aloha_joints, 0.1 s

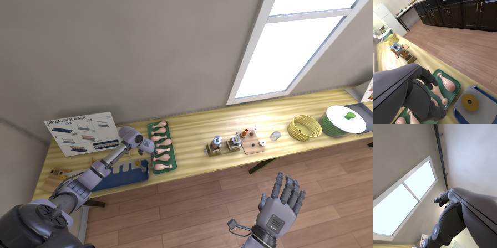R joints -25 3 138 164 14 -164, 447 -165 519, 89 -5 -45, 45 1 89, 96, tips 15 -12 123, 26 105 124, 5 106 125, -16 106 122, -40 102 103. L joints -6 33 91 55 -77 -63, 346 419 187, -17 18 -97, -46 86 24, 51, tips 15 -14 125, 23 -80 126, 5 -80 125, -11 -40 65, -27 -38 59. Torso joints 783. Base. Camera 218 38 1043, 45 30 -84, 55 -83 0
[-0.106, 0.575, 1.594, 0.961, -1.344, -1.104, 0.53, 0.015, -0.014, 0.125, 0.023, -0.080, 0.126, 0.005, -0.080, 0.125, -0.011, -0.040, 0.065, -0.027, -0.038, 0.059, -0.430, 0.050, 2.405, 2.857, 0.241, -2.859, 1.00, 0.015, -0.012, 0.123, 0.026, 0.105, 0.124, 0.005, 0.106, 0.125, -0.016, 0.106, 0.122, -0.040, 0.102, 0.103, 0.783, 0.000, 0.000, 0.000]

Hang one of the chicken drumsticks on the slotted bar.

[-0.084, 0.480, 1.563, 0.757, -1.257, -0.820, 0.53, 0.015, -0.014, 0.125, 0.024, -0.080, 0.126, 0.005, -0.080, 0.125, -0.011, -0.040, 0.065, -0.027, -0.038, 0.059, -0.429, 0.052, 2.405, 2.859, 0.242, -2.858, 1.00, 0.015, -0.012, 0.123, 0.026, 0.105, 0.124, 0.005, 0.106, 0.125, -0.016, 0.106, 0.122, -0.040, 0.102, 0.103, 0.783, 0.000, 0.000, 0.000]
